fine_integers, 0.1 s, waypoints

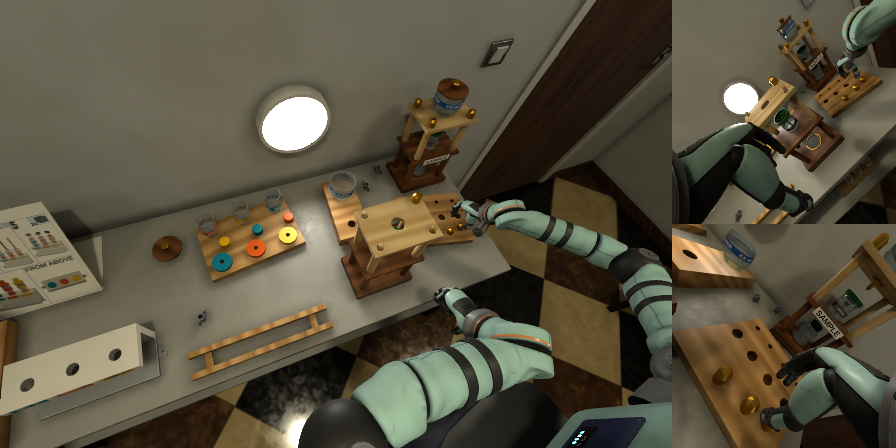R 543 -391 109, 0 0 -100, 97 -25 -1, 40, tips 12 13 104, 20 65 105, 5 66 106. L 364 -26 334, 0 0 -100, -97 25 0, 40, tips 12 -3 105, 12 -75 105, 6 -36 62. Base. Camera 390 287 965, 37 -34 -87, -58 -81 7
54258,-39130,10892,-24748,-19241,12,3958,1246,1321,10427,2005,6519,10529,513,6559,10566,36382,-2595,33374,-19244,24803,-44,3953,1228,-333,10460,1229,-7464,10537,555,-3628,6220,0,0,0

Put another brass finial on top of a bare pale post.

54248,-39077,9406,-24540,-19588,-31,3949,1256,1297,10427,2003,6535,10530,510,6563,10562,36370,-2590,33372,-19160,24980,12,3989,1221,-253,10458,1234,-7530,10536,556,-3630,6231,1,-2,6
